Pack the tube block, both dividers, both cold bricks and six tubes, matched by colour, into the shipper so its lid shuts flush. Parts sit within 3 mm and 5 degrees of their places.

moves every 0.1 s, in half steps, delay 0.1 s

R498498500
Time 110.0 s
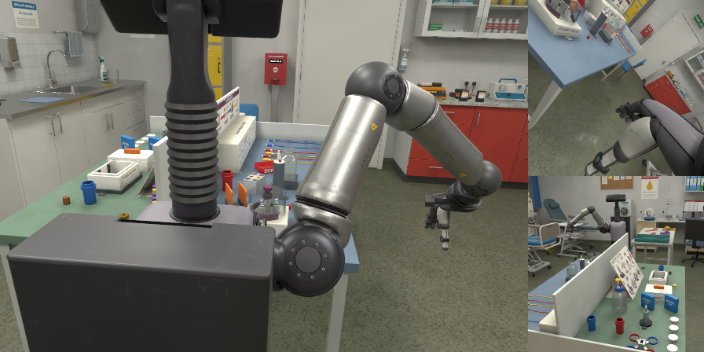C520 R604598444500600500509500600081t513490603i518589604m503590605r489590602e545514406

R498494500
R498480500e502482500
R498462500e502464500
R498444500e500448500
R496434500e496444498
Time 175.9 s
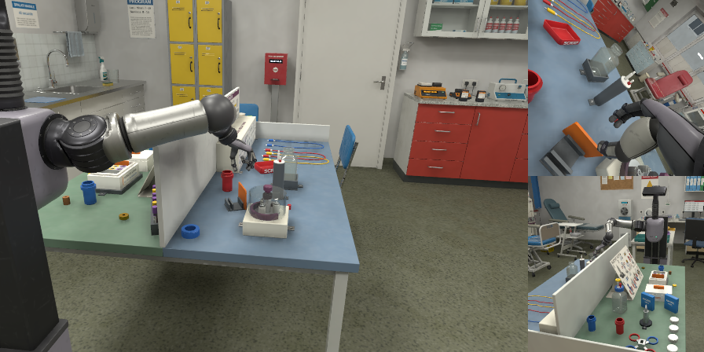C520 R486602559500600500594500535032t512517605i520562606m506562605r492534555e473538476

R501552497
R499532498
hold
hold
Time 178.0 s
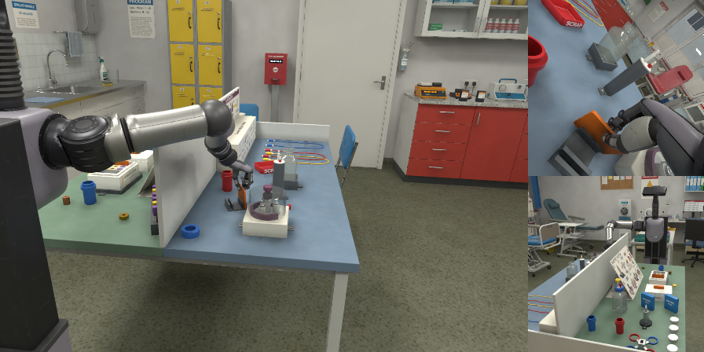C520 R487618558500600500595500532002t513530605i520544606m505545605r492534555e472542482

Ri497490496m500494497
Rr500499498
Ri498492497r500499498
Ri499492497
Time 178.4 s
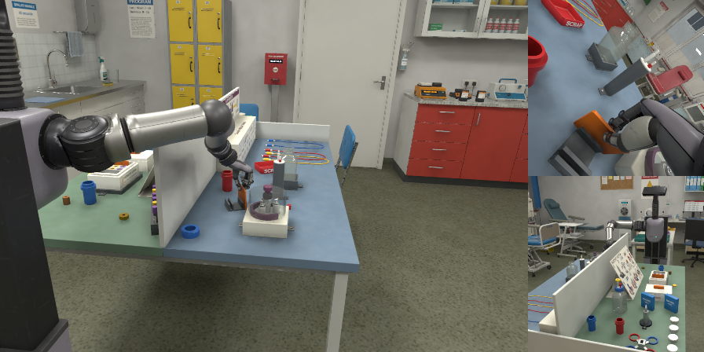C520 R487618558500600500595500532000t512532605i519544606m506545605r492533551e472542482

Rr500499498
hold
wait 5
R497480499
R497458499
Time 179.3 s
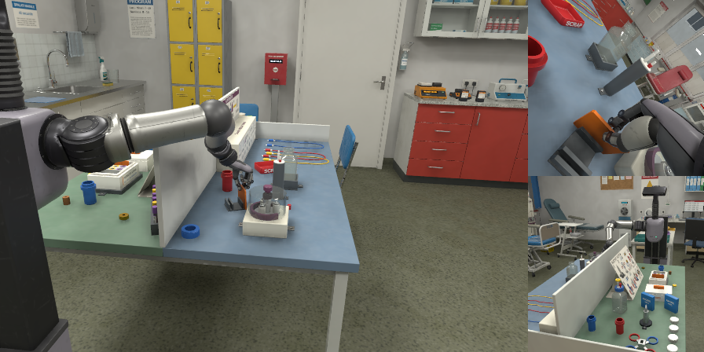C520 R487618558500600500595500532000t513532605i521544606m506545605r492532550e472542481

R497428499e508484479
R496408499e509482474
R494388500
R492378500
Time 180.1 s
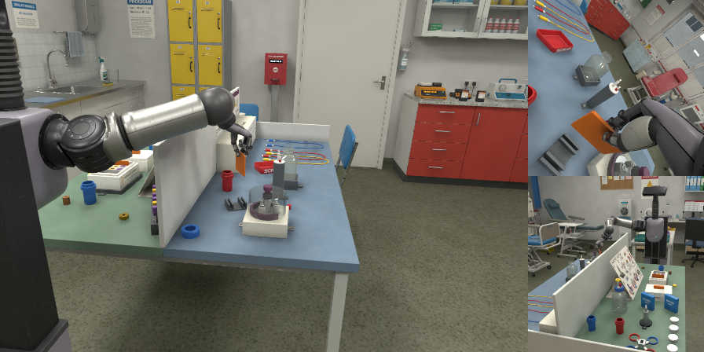C520 R484583559500600500595500532000t513532605i521544606m506545605r492532550e472532475

R473396506
R469402508
R464406507
R459412509
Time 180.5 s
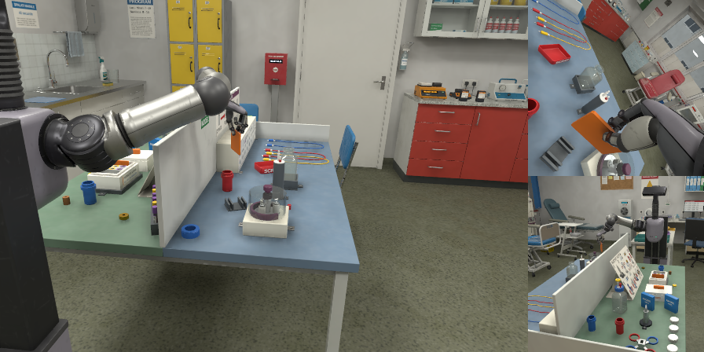C520 R480565560500600500595500532000t513532605i521544606m506545605r492532550e469526477

R455416510
R451422511
R447428512
R443434513
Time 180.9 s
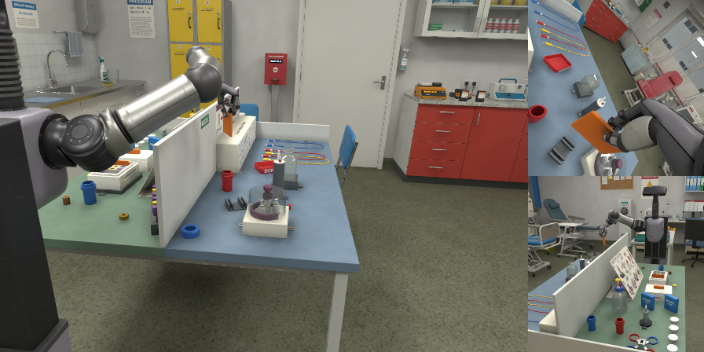C520 R472552562500600500595500532000t513532605i521544606m506545605r492532550e464519480

R440440515e467474527
R436446516
R430456518
R428462518
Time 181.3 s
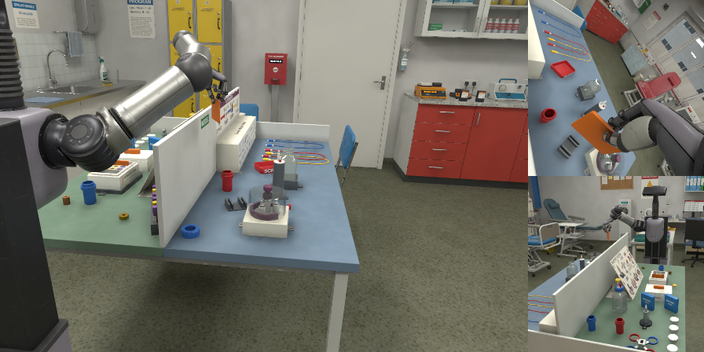C520 R461542565500600500595500532000t513532605i521544606m506545605r492532550e458514485

R422468520
R418472519
R412480521500498500500
R410486522500496500500
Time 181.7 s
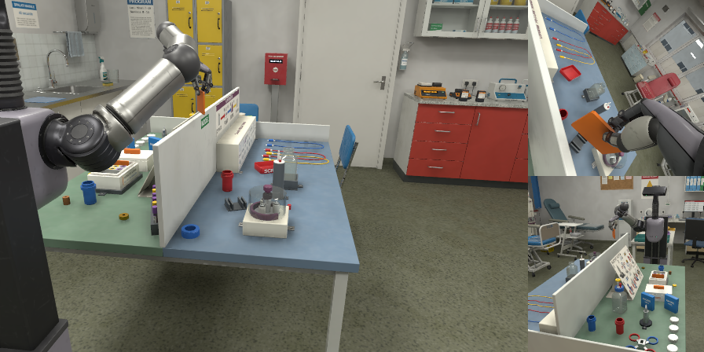C520 R449538568500600500595500532000t513532605i521544606m506545605r492532550e452511489

R405492523500490500500
R401496524500484500500
R399504525500478500500
R399510525500474500500
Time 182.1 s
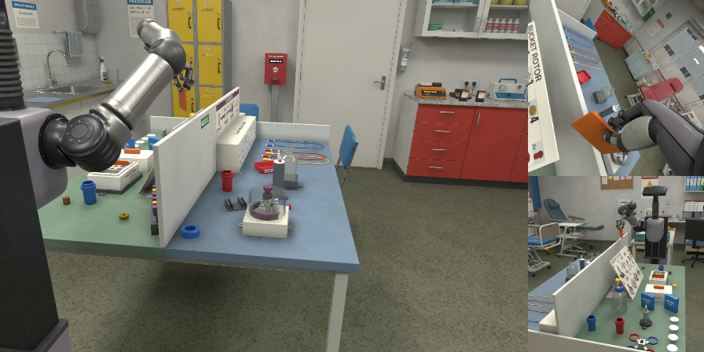C520 R431537573500600500592500540000t513532605i521544606m506545605r492532550e440508496

R399518525502472499500
R401524524502470499500
R401530524500466500500
R403536524500464500500e468516527
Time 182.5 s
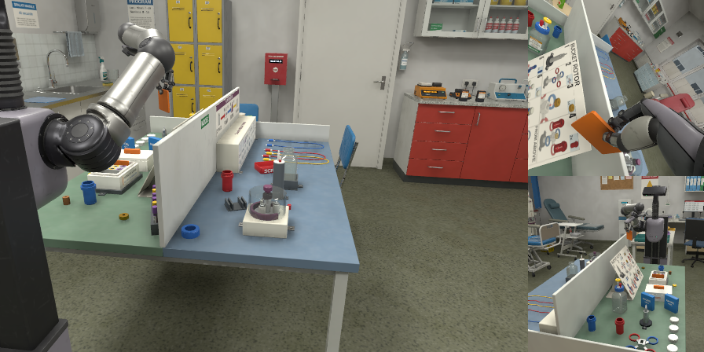C520 R414541578501600500583500556000t513532605i521544606m506545605r492532550e433508500

R405542523501462502500
R407548525501460502500
R409556524500458500500
R410562522500458500500
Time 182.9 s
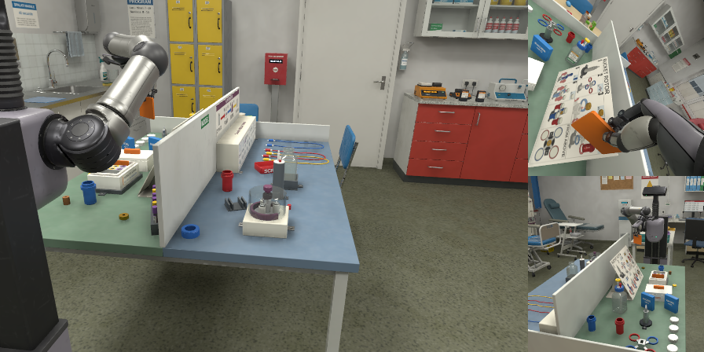C520 R398549582500600500568500574000t513532605i521544606m506545605r492532550e428511504

R410570522500456500500e477532528
R412574521501456502500e478536530
R417580522501456502500e478542532
R418586519500458500500e475542529
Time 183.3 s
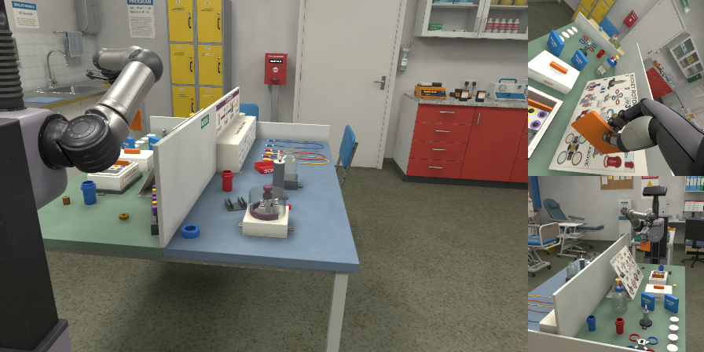C520 R384561586500600500549500587000t513532605i521544606m506545605r492532550e425515508

R420592519502460499500e472546530
R422598518502460499500e470552530
R426604519501464502500
R430604518501468502500
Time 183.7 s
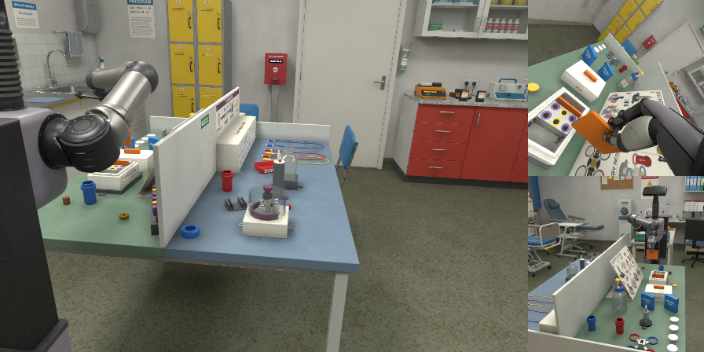C520 R369579590500600500523500597000t513532605i521544606m506545605r492532550e418526514

R438598515501474502500
R445586511502482499500
R459568509502490499500
R470548505e470538511
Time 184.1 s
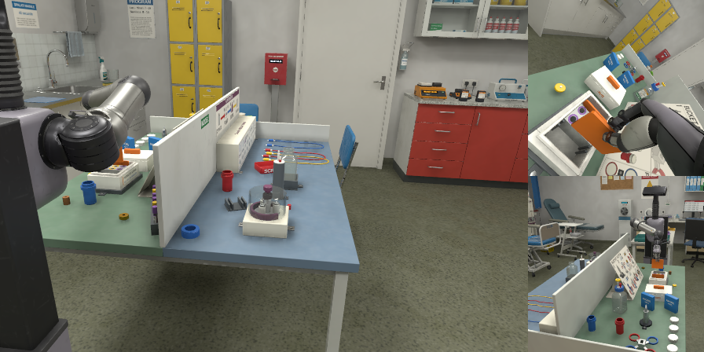C520 R359595593500600500511500599000t513532605i521544606m506545605r492532550e410535518

R484528503
hold
R497502499
hold
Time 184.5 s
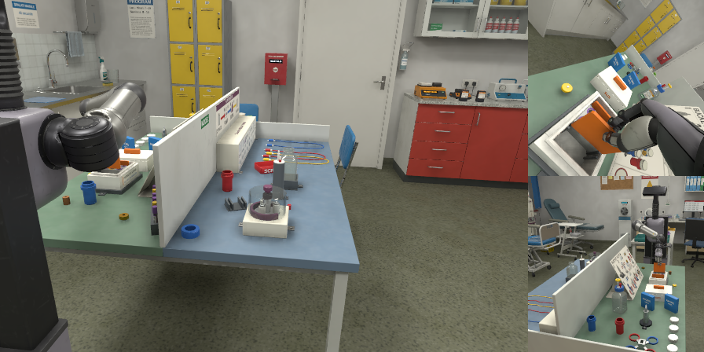C520 R357599593500600500510500599000t513532605i521544606m506545605r492532550e409538518

hold
R499502498500508500500
R499506498502514499500
R499510498
R499508496
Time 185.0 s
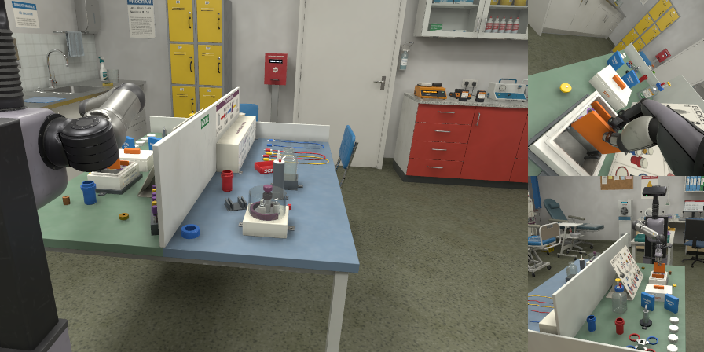C520 R357600593500600501515499599000t513532605i521544606m506545605r492532550e407538518

R499504498500502500500
hold
R499500498
hold
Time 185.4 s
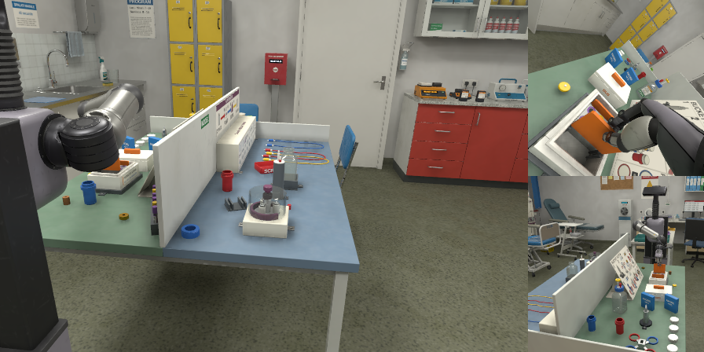C520 R357601593500600501517499599000t513532605i521544606m506545605r492532550e407538519

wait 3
R499498498499502498500
hold
R499502498
R499504498
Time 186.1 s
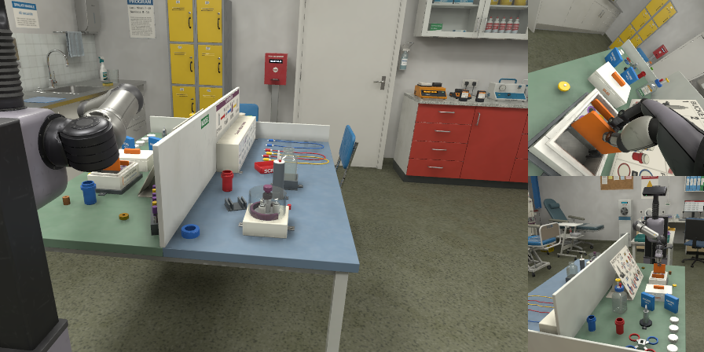C520 R357601593501600500518499598000t513532605i521544606m506545605r492532550e406539519

R499506498
R499506498
R499506498
R499506498
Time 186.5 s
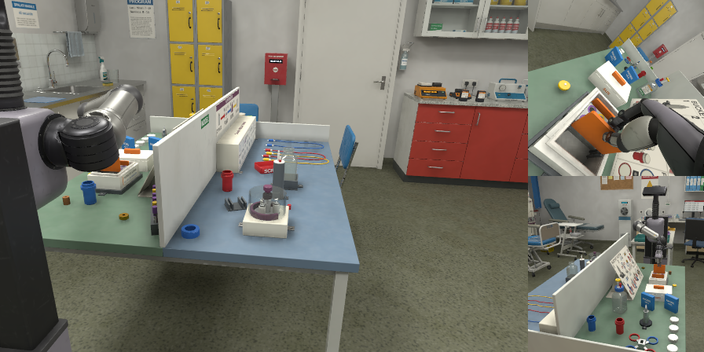C520 R358603593501600500518499598000t513532605i521544606m506545605r492532550e406539519

R499506498
R499508498
R499510498
R499512498
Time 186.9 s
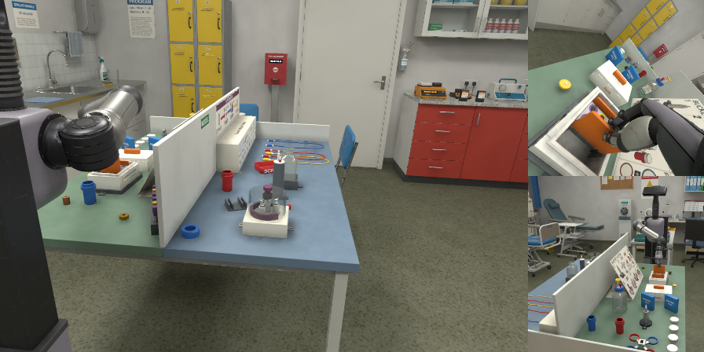C520 R358604593501600500518499598000t513532605i521544606m506545605r492532550e406540519

R499512498
R499512498
R499510498
R499510498
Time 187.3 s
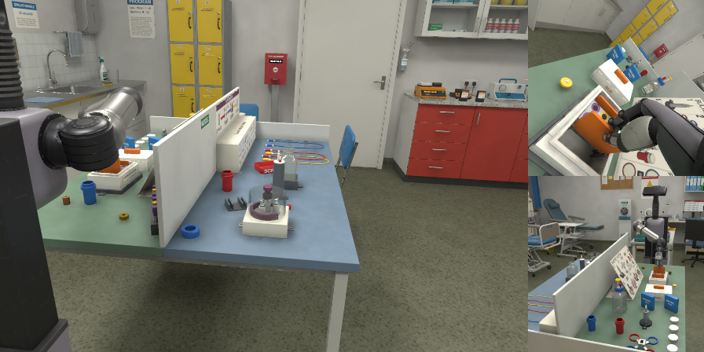C520 R358607593501600500518499598000t513532605i521544606m506545605r492532550e406541519

R499510496
R499512496
R499512498
R499512498
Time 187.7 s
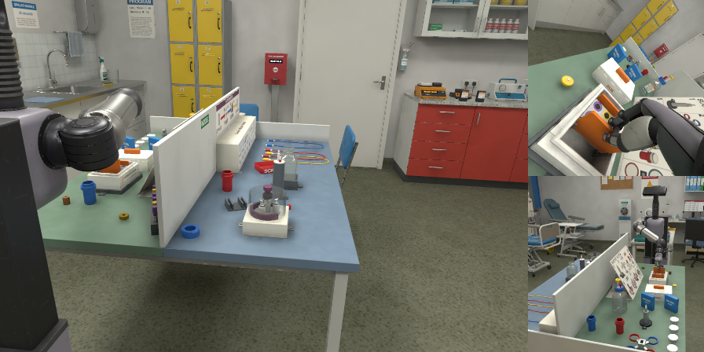C520 R358609593501600500518499598000t513532605i521544606m506545605r492532550e405542519

R499512498
R499512498
R499510498
R499510498
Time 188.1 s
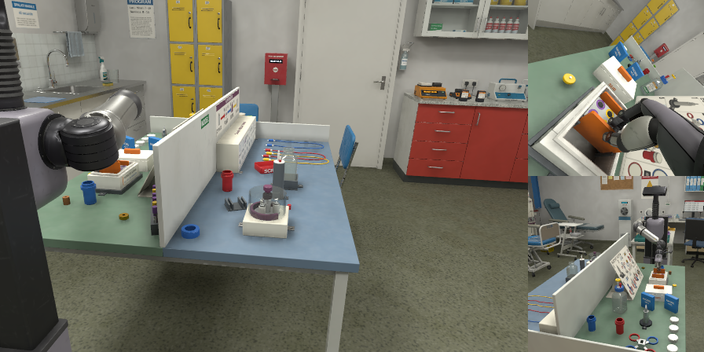C520 R358611593501600500518500598000t513532605i521544606m506545605r492532550e405543519

R499510498
R499512498
R499512498
R499512498
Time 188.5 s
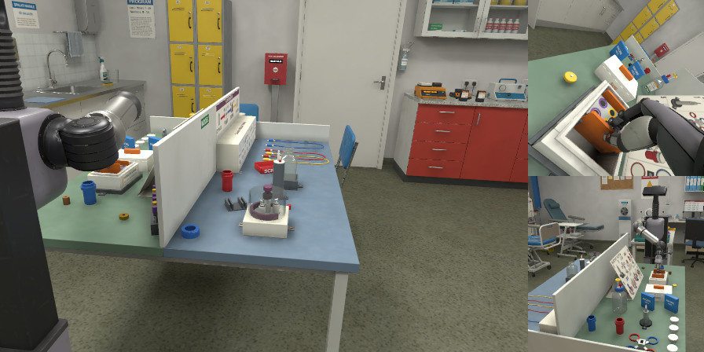C520 R358613593501600500518499598000t513532605i521544606m506545605r492532550e405544519

R497510499
R497510499
hold
hold
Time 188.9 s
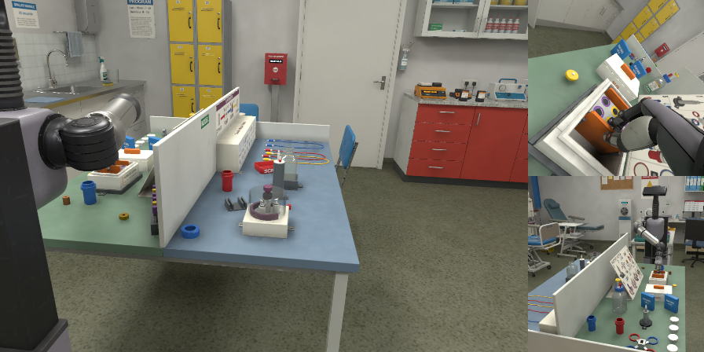C520 R358615593501600500518499598000t513532605i521544606m506545605r492532550e404546519

R499502498
hold
hold
Rt501508498i499496499m500497499e508510500
R499500498t501500500i500501500m500499500
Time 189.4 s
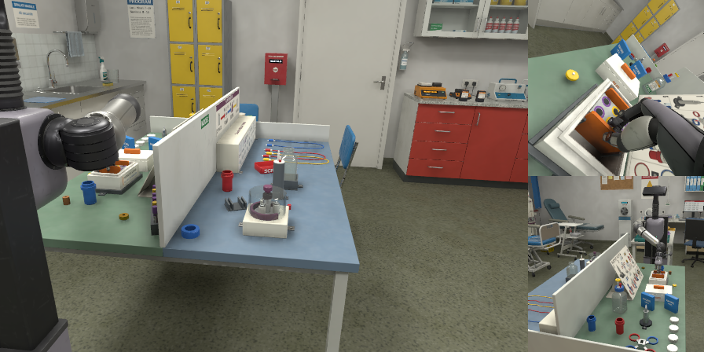C520 R358615593501600501518499598000t513532605i521544606m506545605r492532550e404546519

Rt500498500i500502500m500501500
Rt500498499i500504500m500503499
Rt500497499i500505500m500505499
R499494498t500493499i501512499m500508500r500500502
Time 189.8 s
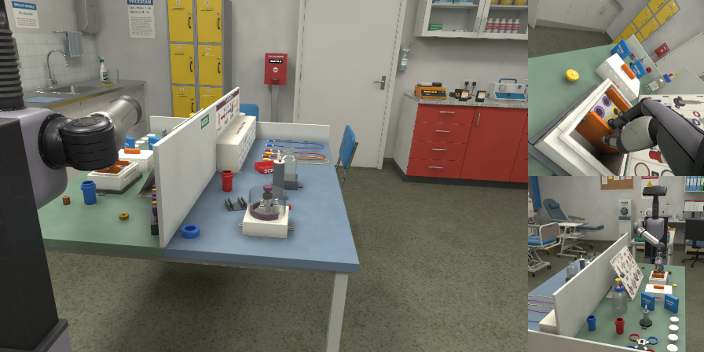C520 R357616593501600500518499598004t513529605i520544606m506547604r492532550e405547519

R499480498t500493500i501515499r500501504
R501464497t500497500i500515498m499505501
R501452496i499506499r500501503
R504452492i499499500r500501502
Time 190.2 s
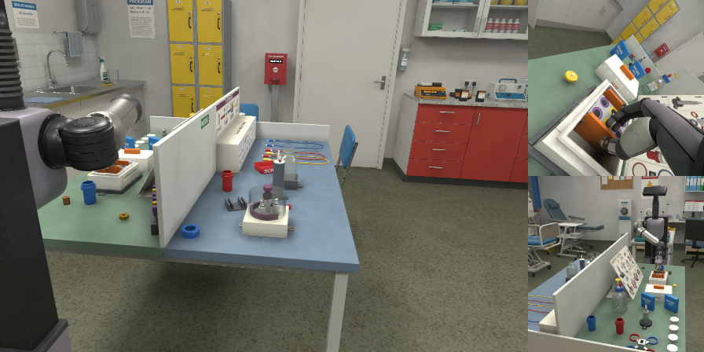C520 R358613593501600500518499598020t513523604i521556605m506554605r492533553e405545519

R509458482500498500500r500501502
R517470474500496500500
R524478463500494500500
R531484457500492500500i500499500
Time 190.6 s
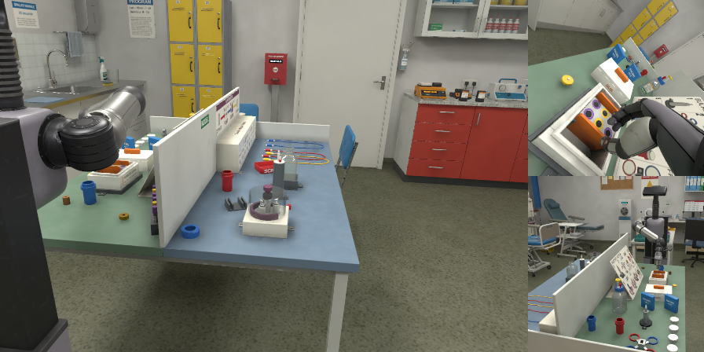C520 R360606590501600501516499599019t513524604i520555605m505555605r492534555e411538518

R536488447498488501500
R542494439498486501500
R549498428498482501500e585470476
R553498423500482500500e589474470
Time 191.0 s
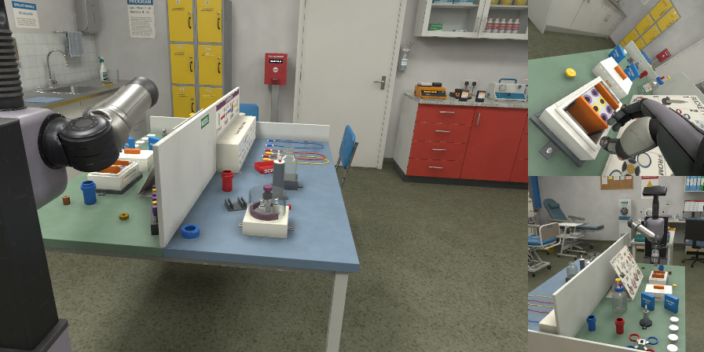C520 R366604581501600500509500600019t513524604i520555605m505555605r492534555e423531516

R550498426498484501500
R541498437498490501500
R525498459498494501500
hold
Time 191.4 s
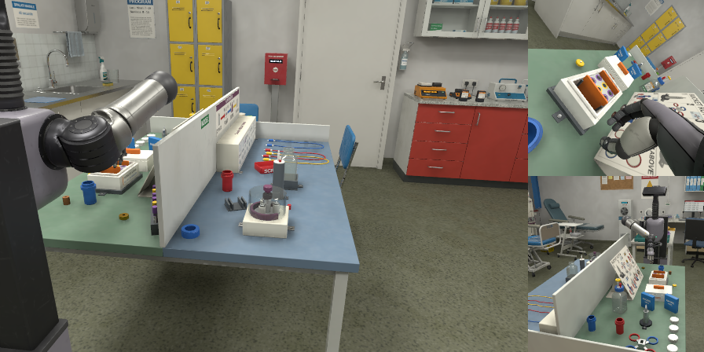C520 R374604570500600500501500600019t513524604i520555605m505555605r492534555e433528512

hold
hold
hold
hold
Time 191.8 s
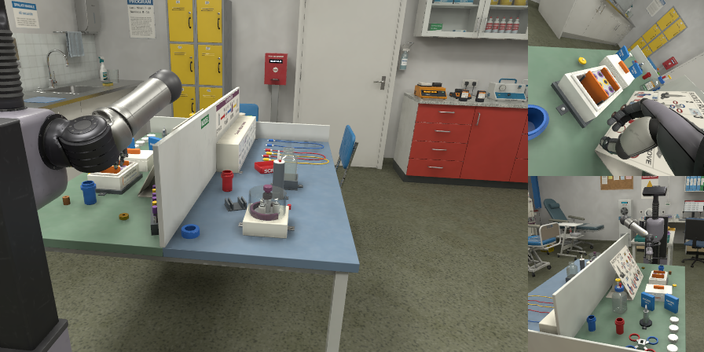C520 R376604568500600500500500600019t513524604i520555605m505555605r492534555e436528510

R498500501
hold
hold
hold
hold
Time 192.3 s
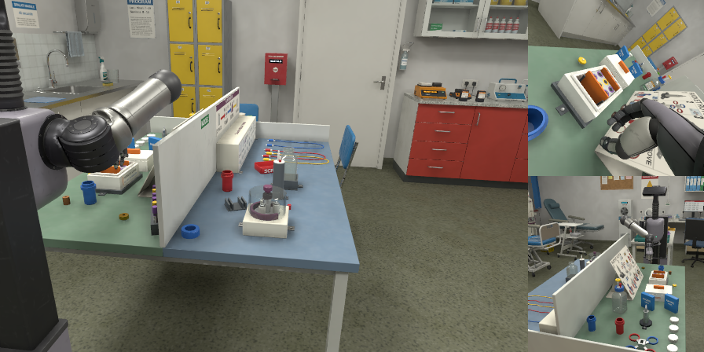C520 R376604568500600500500500600019t513524604i520555605m505555605r492534555e436528510

R499498498 B500501500
B498506497
B496516492
B493528486
B490539481
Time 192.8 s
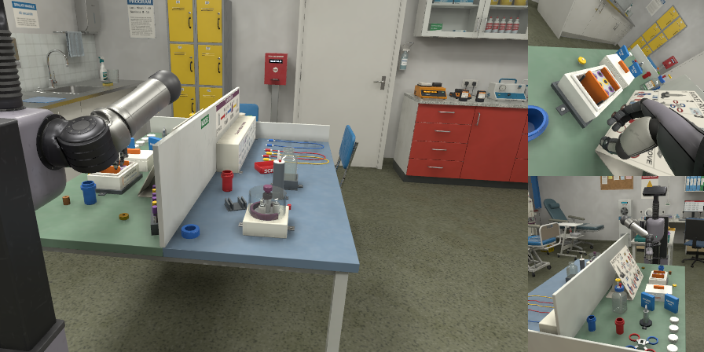C520 R374604568500600499501501600019t513524604i520555605m505555605r492534555e431528508

B487548476
B486555472
B485560470
B485563468
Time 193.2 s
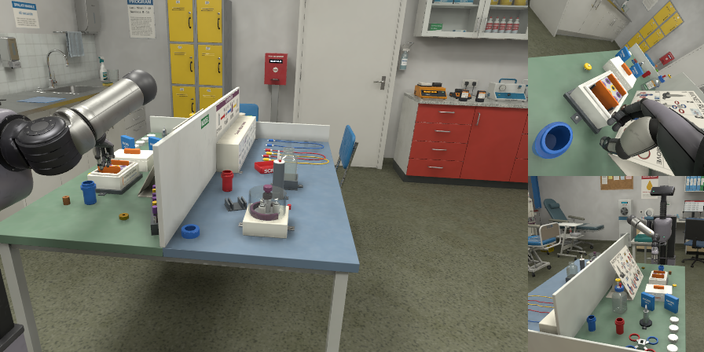C520 R361604564500600500509500600019t513524604i520555605m505555605r492534555e413528500

R498500501 B484564467
B485562468
B485559470
B487554473
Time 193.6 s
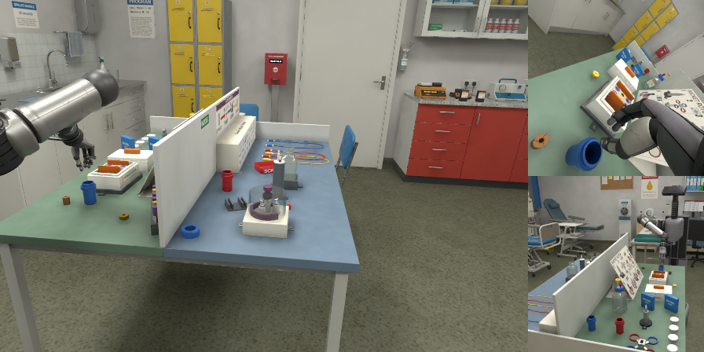C520 R345604560500600500518500598019t513524604i520555605m505555605r492534555e391528492

B488546477
B490537481
B493527486
B496516492
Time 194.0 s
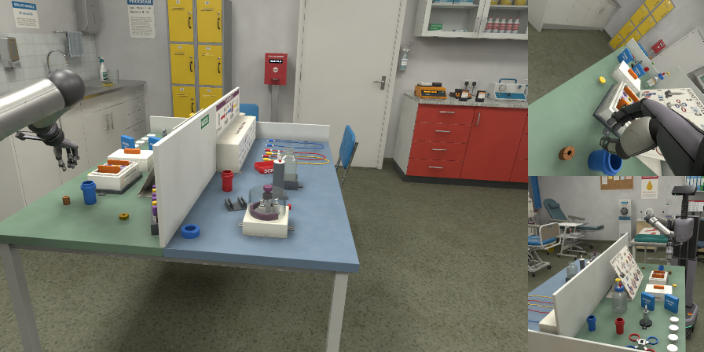C520 R334604559500600500525500597019t513524604i520555605m505555605r492534555e377528488

B499506497
B500508495
B501518490
B502530483
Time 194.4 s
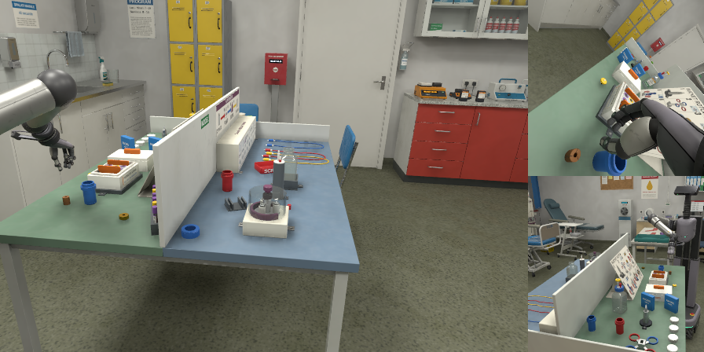C520 R334604559499600500527500596019t513524604i520555605m505555605r492534555e374528488

B503540478
B503550473
B504557469
B505562466
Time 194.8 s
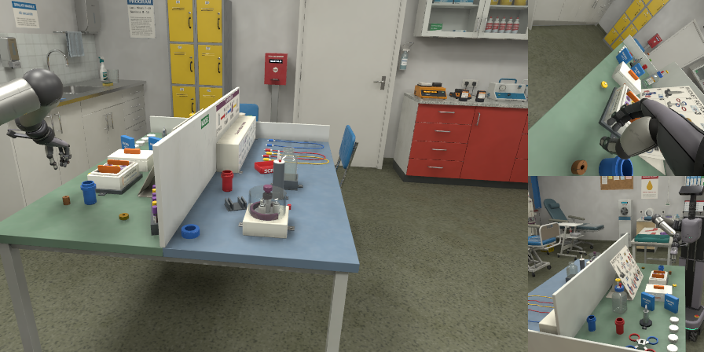C520 R325604564500600500533500594019t513524604i520555605m505555605r492534555e359528490

B505565464
B505567463
B505566464
B505564465
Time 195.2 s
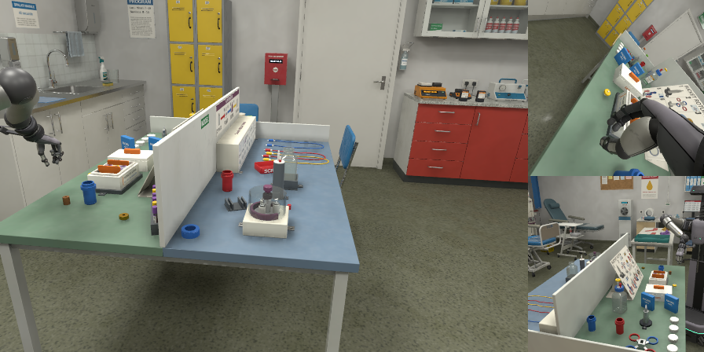C520 R313604572500600500543500590019t513524604i520555605m505555605r492534555e340528495

B505560467
B504554470
B503546474
B502537479
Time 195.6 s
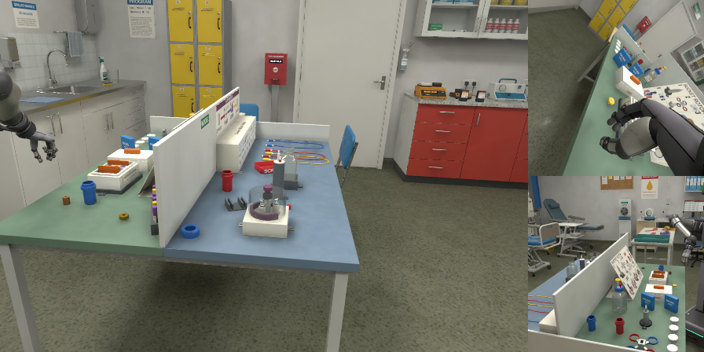C520 R305604580500600500551500586019t513524604i520555605m505555605r492534555e327528500

B502527485
B501516491
B502507496
B506510495
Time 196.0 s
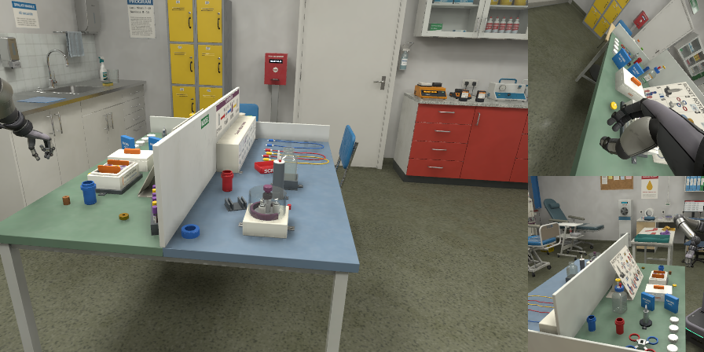C520 R300604585500600499555500583019t513524604i520555605m505555605r492534555e319528503

B514523489
B521536484
B525541482
B523538483
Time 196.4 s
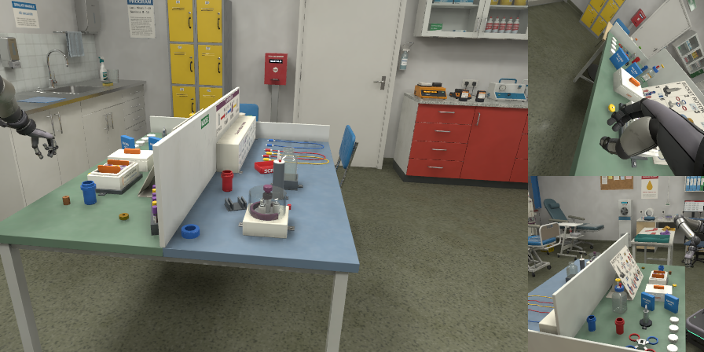C520 R300604593500600500558500581019t513524604i520555605m505555605r492534555e315528514

B517528487
B508513493
B504504498
B508504499
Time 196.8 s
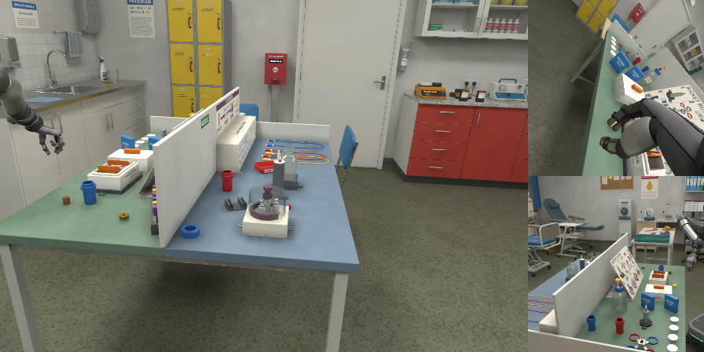C520 R300604603500600499561501580019t513524604i520555605m505555605r492534555e313528520

B516510497
B524516495
B532521494
B538525493
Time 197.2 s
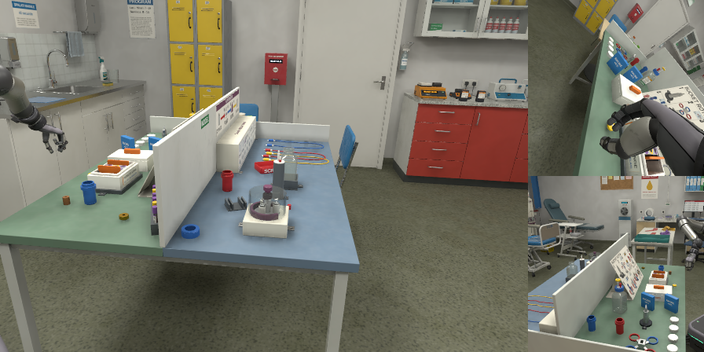C520 R303604610500600500561500579019t513524604i520555605m505555605r492534555e315528530

B543528492
B548531491
B552534490
B555536489
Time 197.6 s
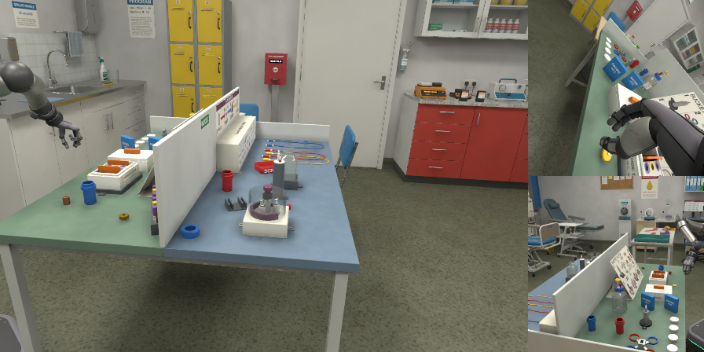C520 R310604630500600500563500577019t513524604i520555605m505555605r492534555e320528551

B558537488
B559538488
B560538489
B559538489
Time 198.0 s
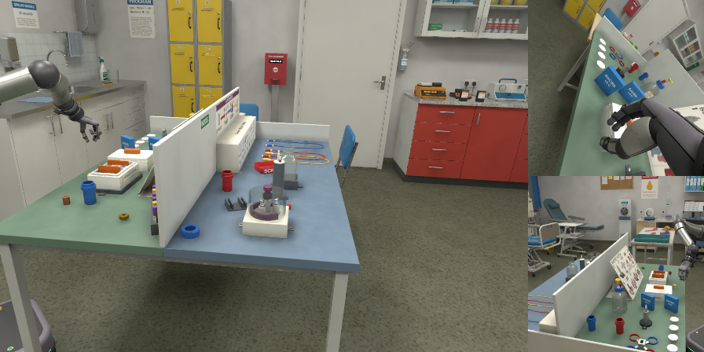C520 R320604657500600500566500575019t513524604i520555605m505555605r492534555e327528577

B557537489
B555536489
B552533490
B547531491
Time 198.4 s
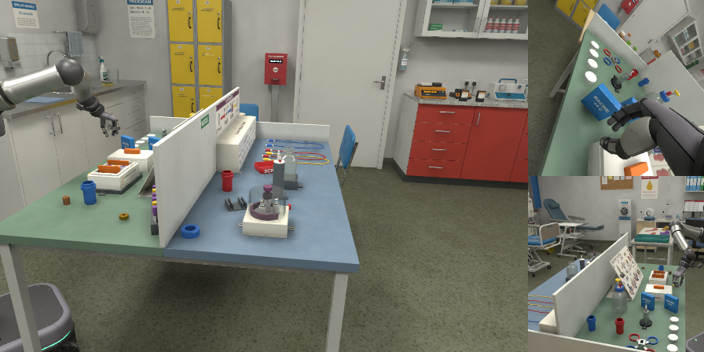C520 R330604682500600500569501573019t513524604i520555605m505555605r492534555e335528601

B542528492
B537524493
B531519494
B523515495
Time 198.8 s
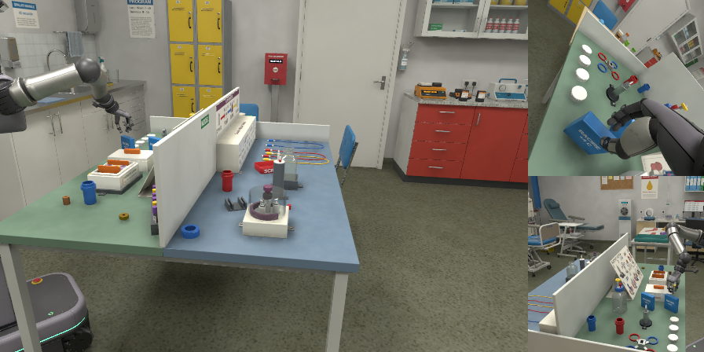C520 R338604700500600499570501571019t513524604i520555605m505555605r492534555e341528618

B516511496
B509506498
hold
hold
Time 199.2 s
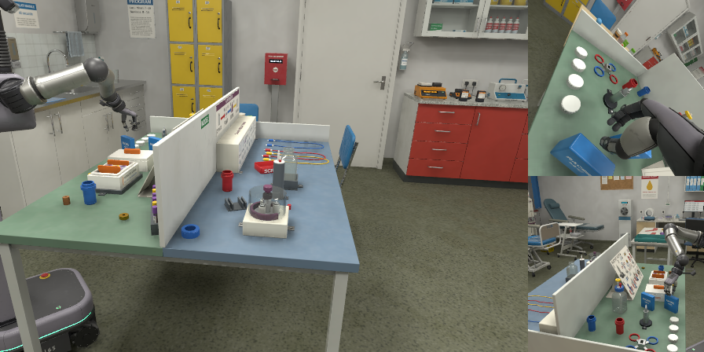C520 R341604706500600500571501571019t513524604i520555605m505555605r492534555e343528622

hold
hold
hold
hold
